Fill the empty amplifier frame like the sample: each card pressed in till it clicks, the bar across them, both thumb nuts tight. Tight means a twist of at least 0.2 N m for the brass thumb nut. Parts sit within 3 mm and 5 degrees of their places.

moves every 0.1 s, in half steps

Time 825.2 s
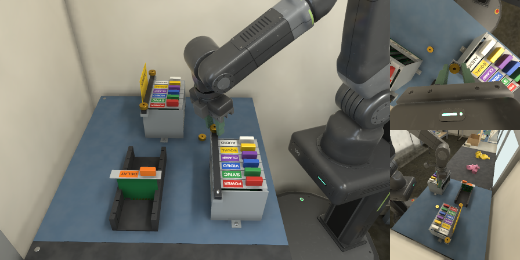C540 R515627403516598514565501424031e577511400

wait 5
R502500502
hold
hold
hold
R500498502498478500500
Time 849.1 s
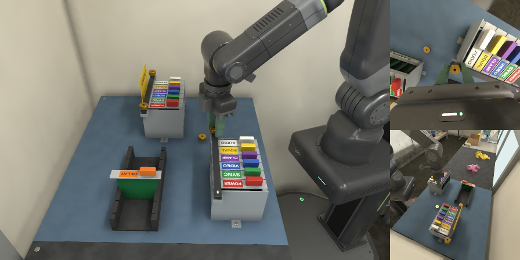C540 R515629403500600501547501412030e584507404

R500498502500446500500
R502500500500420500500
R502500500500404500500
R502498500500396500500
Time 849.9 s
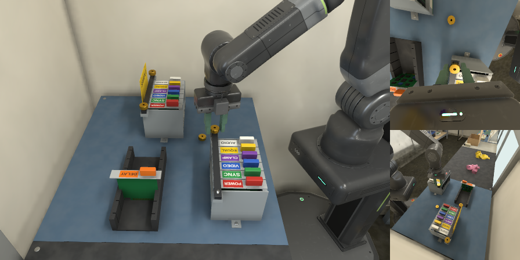C540 R515629403500600500597500522030e584507404

R500500500502394500500
R500498502502394500500
R502498502500394498500
R502498500500396498500
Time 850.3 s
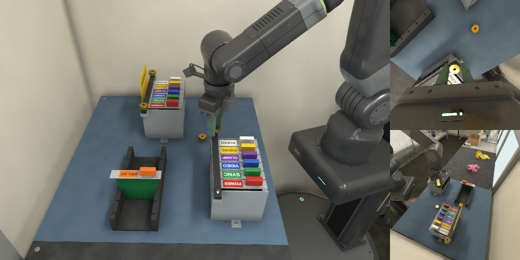C540 R515628403500600500553500585030e584507404

R502500500500396500500
R502500500500394500500
R502500500500394500500
R500498500500396500500
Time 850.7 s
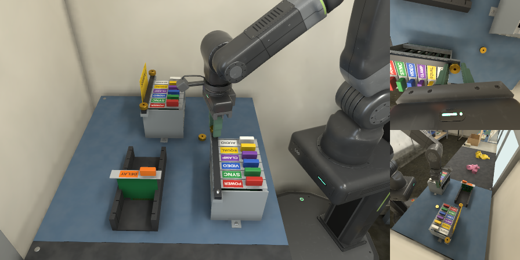C540 R515629403500600500469500595030e583508404

R502498500500396500500
R502498502500394500500
R502500500500394500500
R502500500500394500500
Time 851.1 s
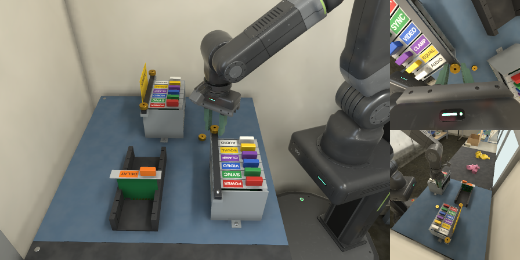C540 R515629403500600500411500545030e583507404

R502500500500394500500
R502498502500396500500
R500498500500396500500
R500498500500394500500
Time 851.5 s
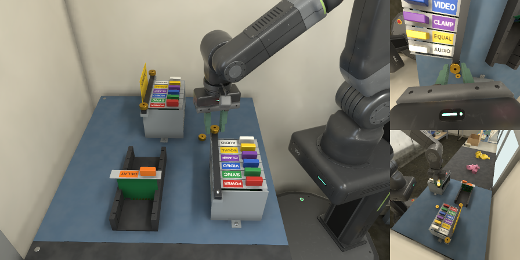C540 R515628403500600500402500479030e583508404

R502500500500394500500
R502500500500394502500
R502500500500398502500
R502498502500418500500
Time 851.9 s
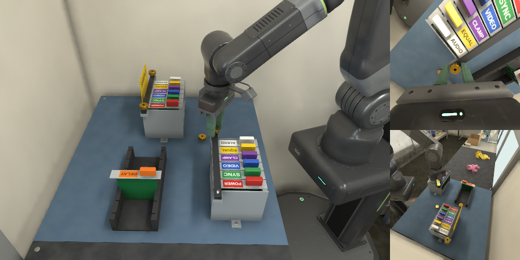C540 R515629403500600500445500416030e584507404

R500498502500444500500
R500498500500472500500
R502500500500490500500
hold
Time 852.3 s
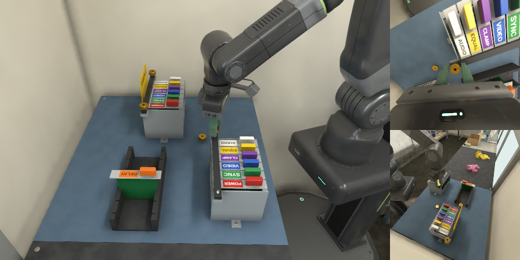C540 R515629403500600500469500405030e583507404

R502500500500500500485
hold
hold
hold
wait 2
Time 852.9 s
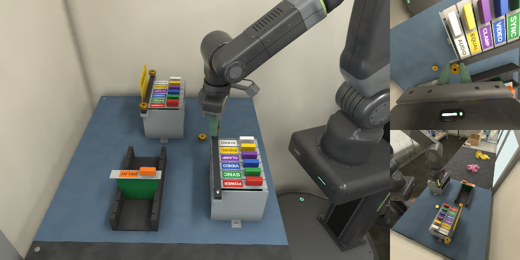C540 R515629403500600500469500405022e583508404

R502500502500528500490
R502500502500560500500
R502500502500586500500
R502500502500602500500
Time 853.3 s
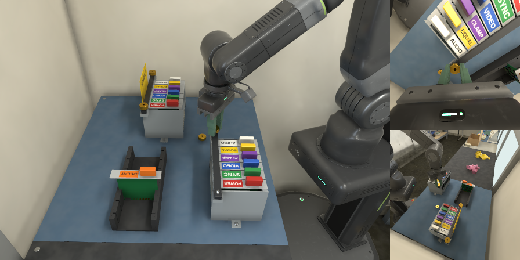C540 R515629403500600500436500423022e583508404

R502500502500610500500
R502500502500612500500
R502500502500612500500
R502500502500612500500
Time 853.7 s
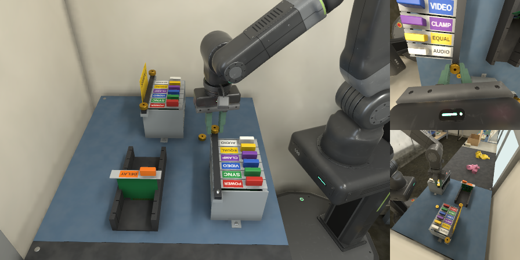C540 R515629403500600500400500494022e583508404

R502500502500612502500
R502500502500612502500
R502500502500614500500
R502500502500614500500
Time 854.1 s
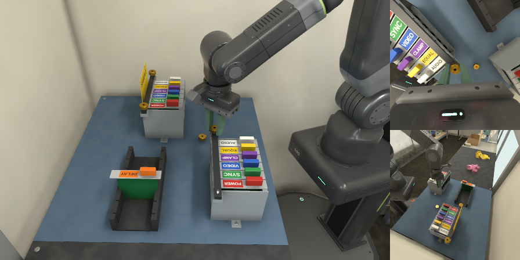C540 R515629403500600500429500570022e583508404

R502500502500612500500
R502500502500612500500
R502500502500612500500
R502500502500612502500
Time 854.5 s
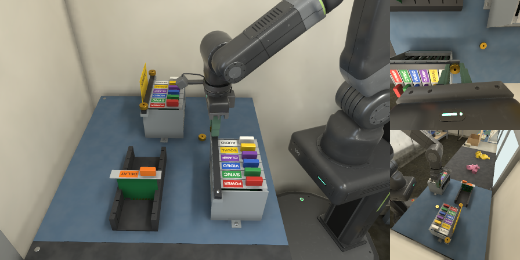C540 R515629403500600500504500600022e583508404

R502500502500612502500
R502500502500606500500
R502498502500580500500
R502498502500556500500
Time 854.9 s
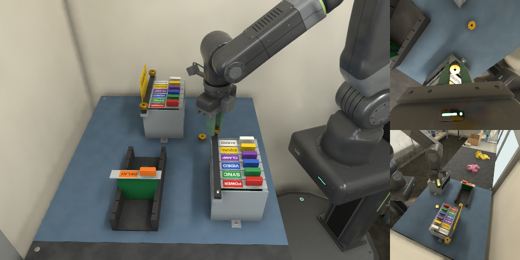C540 R515629403500600500569500572022e583508404

R502498500500550500500
R502498500500556500500
R502498500500560500500
R502498500500562500500
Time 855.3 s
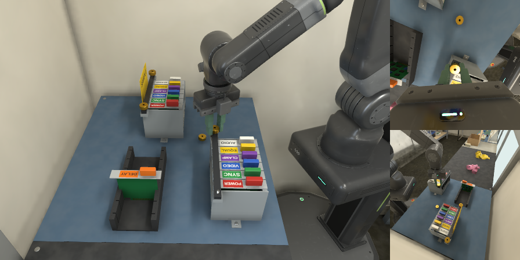C540 R515629403500600500589500545022e583508404

R502498502500562500500
R502498502500562500500
R502498502500564500500
R502498500500564500500
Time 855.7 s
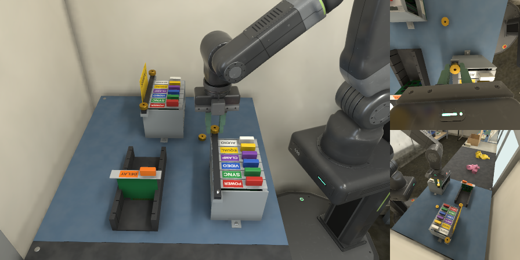C540 R515629403500600500600500498024e583508404

R502498500500554502500
R502500500500542502500
R502500500500524500500
hold
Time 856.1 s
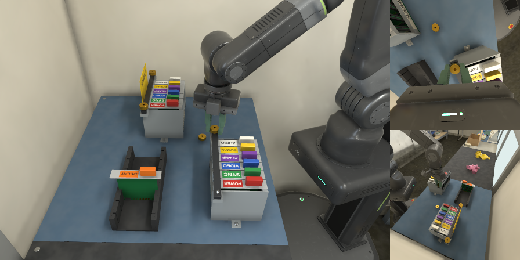C540 R515629403500600500595500469024e583508404

hold
R502498502500502500510
R502498502500502500509
hold
hold
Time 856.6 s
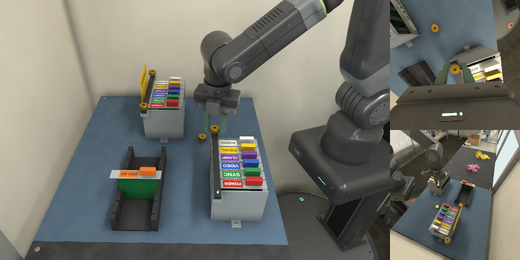C540 R515629403500600500595500468033e583508404

hold
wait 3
R502482500
R501464504500494500509
R495456525500468500500
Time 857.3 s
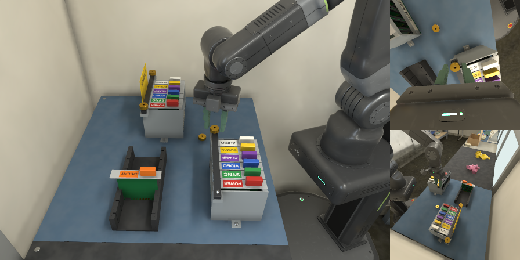C540 R515626403500600500595500468033e586507405

R487460549500442500500
R483474567500424500500
R482490573500416500500
R482500575500412500500
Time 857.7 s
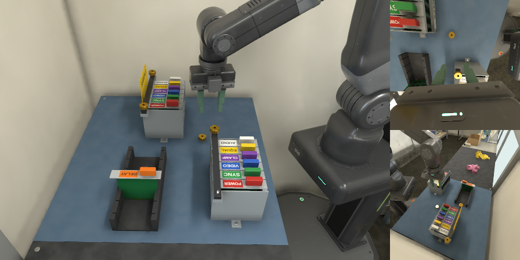C540 R512619414500600500599500513042e586506409

R482508573500414500500
R484534562502426500500
R487566547502442500500
R493588526500466500500
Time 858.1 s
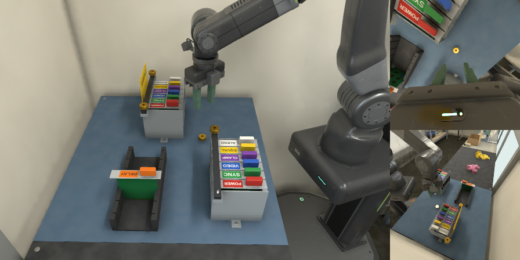C540 R508625429500600500576500565042e577509413

R500596508500486502500
R502594502
R502584500
R502562500
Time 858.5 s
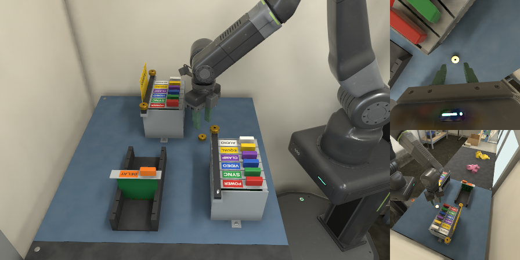C540 R507645431500600500569500573042e563516414

R504540499
R504520499
R502510500
hold
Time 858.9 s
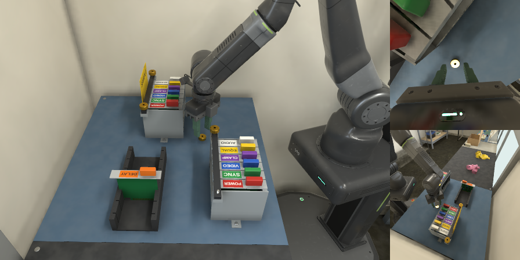C540 R508653431500600500569500573042e559519414

hold
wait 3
R502498498
hold
hold
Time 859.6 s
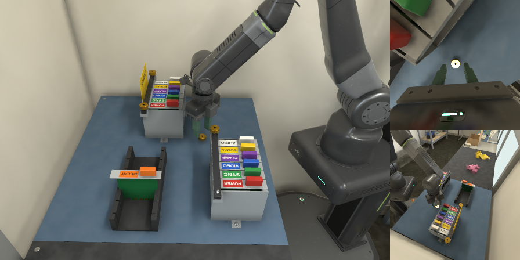C540 R507653431500600500569500573042e559519414

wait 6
R504514499
R504528501500502498500
R504534501
R502530500500500500500
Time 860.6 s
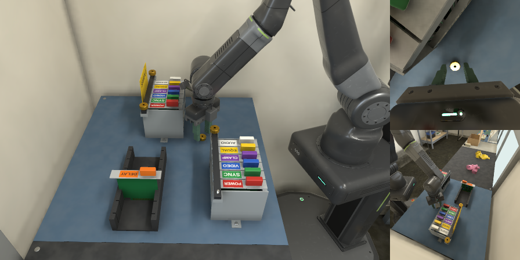C540 R508658431501600500569500572042e555522414

R502518500
hold
hold
R502498500500500500460
R502500500500500500460
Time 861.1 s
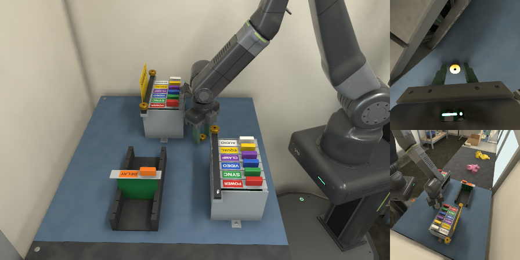C540 R508661431501600500569500572042e553523414

R502500500500500500460
hold
R502498500500500502475
hold
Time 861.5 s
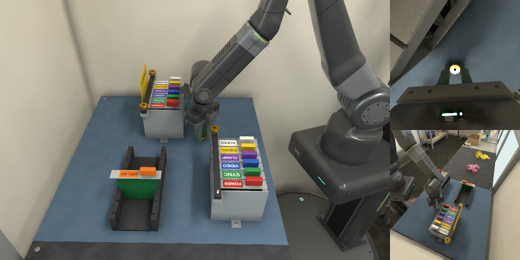C540 R508661431500600500569500572024e553523414

R504498499500500500500
hold
R502498500
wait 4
R502478500
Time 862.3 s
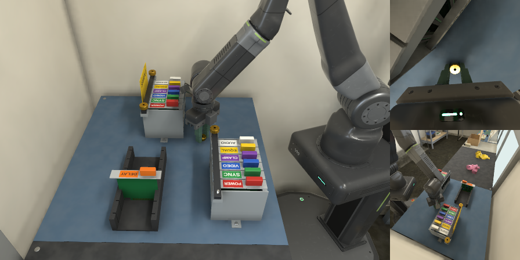C540 R508661431500600500569500572024e553523414

R502454500500498500500
R502430500500482500500
R502416500500462500500
R502410500500438500500
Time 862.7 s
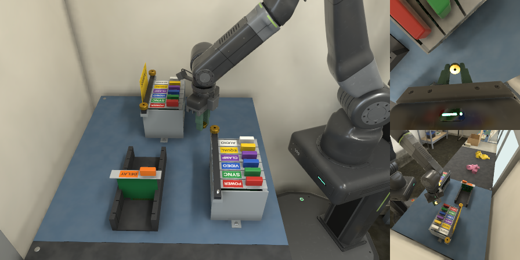C540 R508645431500600500554500584024e563516414

R502408498500422500500
R501410494500414500500
R502412487500412500500
R505428464500412500500
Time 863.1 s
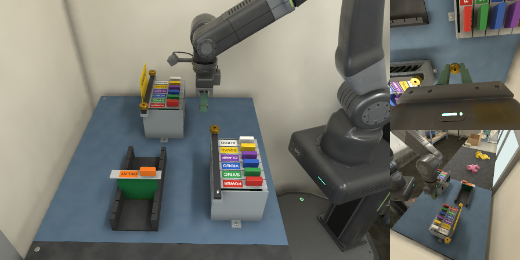C540 R508626429500600500493500600024e576510413

R506448440500412500500
R507472421500412500500
R507490413500412500500
R508498409500412500500
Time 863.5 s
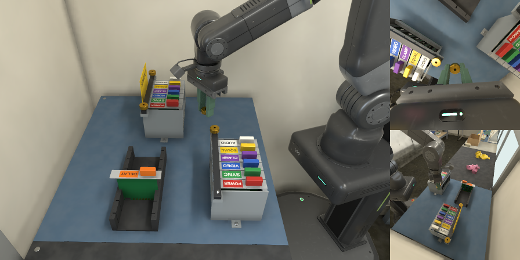C540 R509621412500600501433500574024e583507408

R508500409500412500500
R509500411498412500500
R509500411498412498500
R509498411500414500500
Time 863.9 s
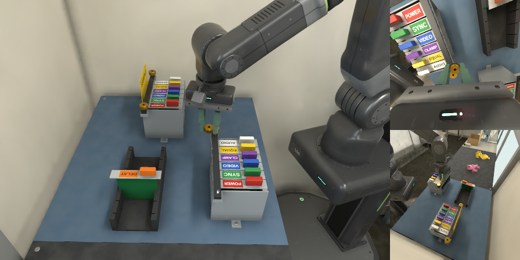C540 R511621393501600500402500518024e584507402

R508498409500414500500
R509498411498412500500
R509500411498412500500
R509500411498412500500
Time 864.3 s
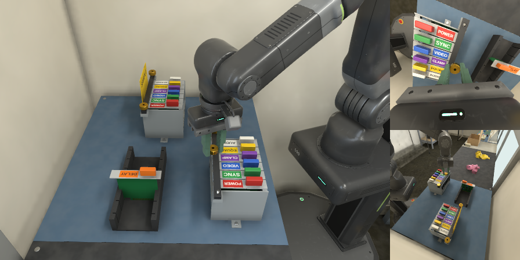C540 R512621373500600501411500454024e584508395

R509498411498412500500
R509500411500414498500
R507504415500414500500
R506512438498412500500
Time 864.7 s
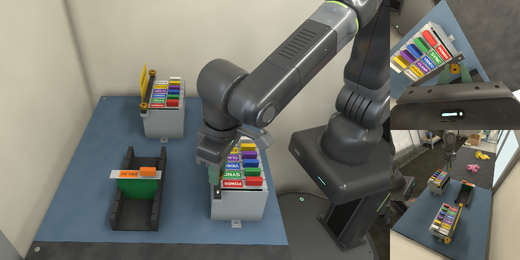C540 R513622356500600501450501414024e583511387

R505516462498414500500
R503514485498430500500
R501510496500450500500
R500504502500474500500
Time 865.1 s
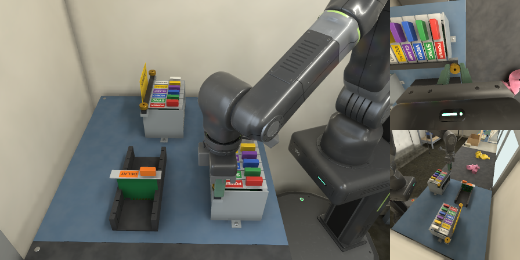C540 R514625351500600501502501400024e581512384

hold
hold
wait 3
R503498504
hold
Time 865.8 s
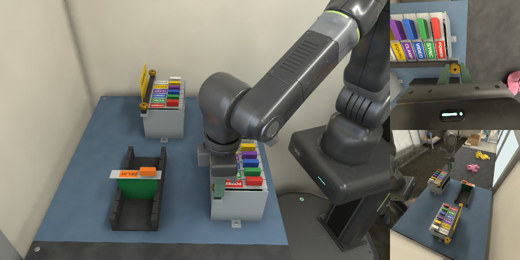C540 R514625351500600500503500400024e581512384

R501498504
hold
hold
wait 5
R505502503498500500500
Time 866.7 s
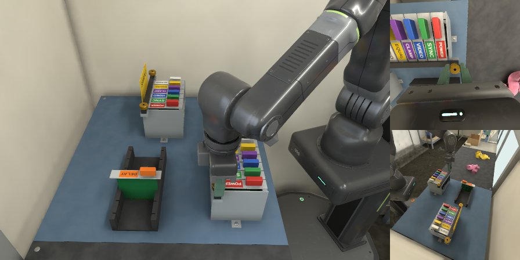C540 R514625351500600500503500400024e581512384

R505506505
R505506505
R502504502
R500504500
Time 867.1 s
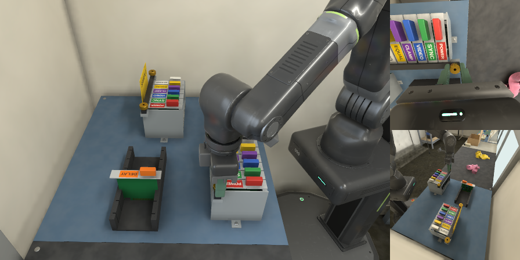C540 R514627352500600500503500400024e581512384

R500504502
R502504502
R502502502
hold
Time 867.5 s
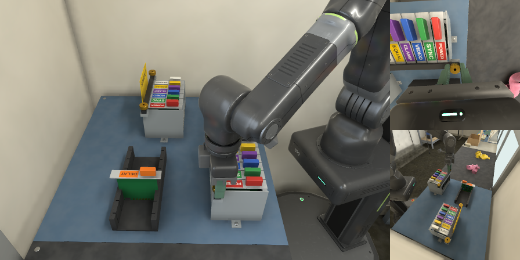C540 R514628352500600500503500400024e580513383

hold
R502500502500526500500
R502500502500558500500
R502500502500584500500
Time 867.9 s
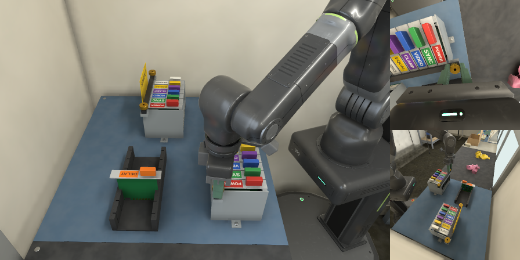C540 R514628352500600500475500403024e580513383

R502500502500600500500
R502500502500608498500
R502500502500612498500
R502500502500612500500
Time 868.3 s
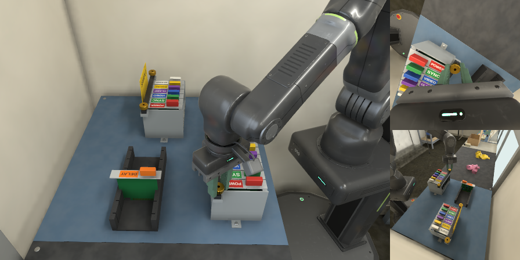C540 R514628352500600500413500451024e580513383

R502500502500610500500
R502500502500610498500
R503500504500612498500
R505500503500612500500
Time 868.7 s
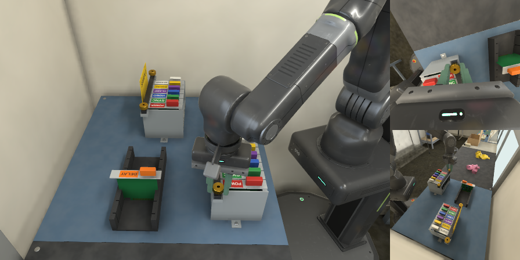C540 R514628352500600500405500530024e580513383

R505500503500612498500
R504500501500612498500
R504500501500610498500
R504500501498610498500
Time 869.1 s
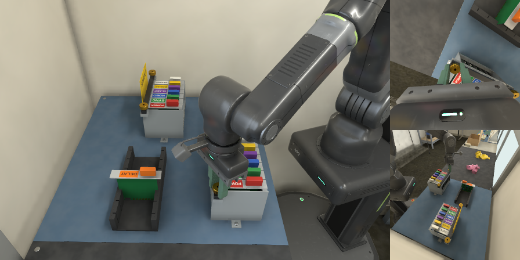C540 R514628352500600500457500590024e580513383

R504500501498612498500
R504500501500612498500
R504500501500610498500
R504500501498610498500
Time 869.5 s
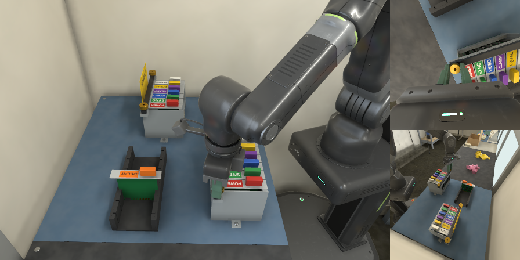C540 R514628352500600500537500593024e580513383

R504500501498612498500
R504500501498612498500
R504500501498612498500
R504500501498612500500
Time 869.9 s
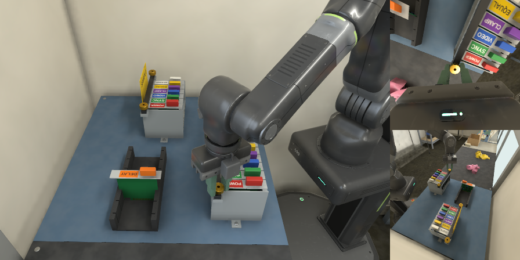C540 R514628352500600500589500545024e580513383

R504500501500610500500
R504500501500610500500
R504500501500608500500
R504500501500594498500
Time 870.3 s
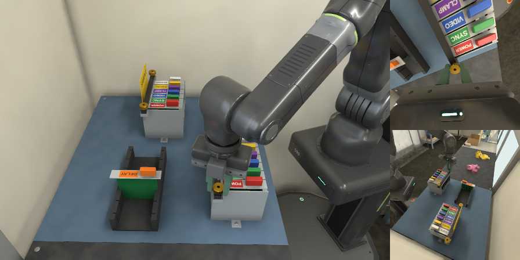C540 R514628352500600500594500466024e580513383

R504500501500572500510
R504500501500540500506
R504500501498514498500
hold
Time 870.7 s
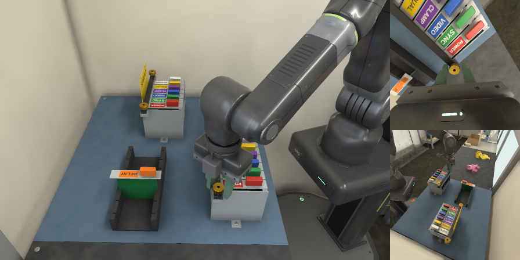C540 R514628352500600499577500436034e580513383

R500498500500500500500
hold
R500498502
hold
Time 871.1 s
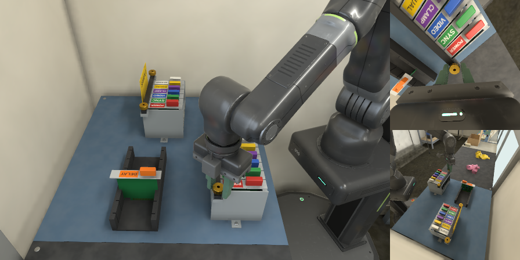C540 R514628352500600500577500436030e580513383

hold
hold
R502498500500474500500
R502498500500444500500
R502498502500420502500
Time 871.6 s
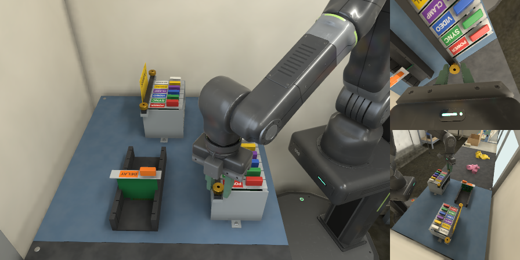C540 R514628352500600500588499453030e580513383

R500500502500404502500
R500500502500396500500
R500498502500396500500
R502498502500396500500
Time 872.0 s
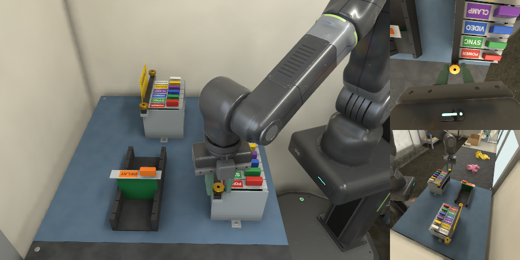C540 R514628352500600500599500515030e580513383

R502498502500394500500
R502500502500394500500
R502498502498394500500
R502498502500394500500
